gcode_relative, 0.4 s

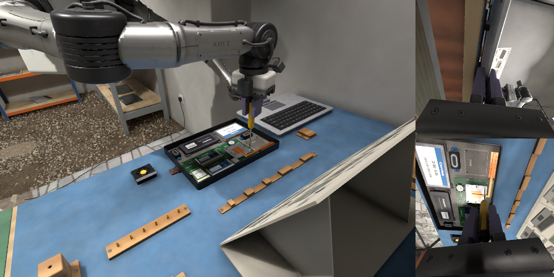R 615 -131 146, 0 0 -100, 91 -42 0, 16. L 639 231 12, 75 -66 0, 0 0 100, 5. Base. Camera 659 -672 406, -26 80 -54, 96 26 -7

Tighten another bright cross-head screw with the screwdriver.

T1 G91 G1 X-1.8 Y-0.6 Z0.1 A0.0 B0.0 C51.2 S0.0
T2 G91 G1 X0.0 Y0.0 Z0.0 A0.0 B0.0 C0.0 S0.0
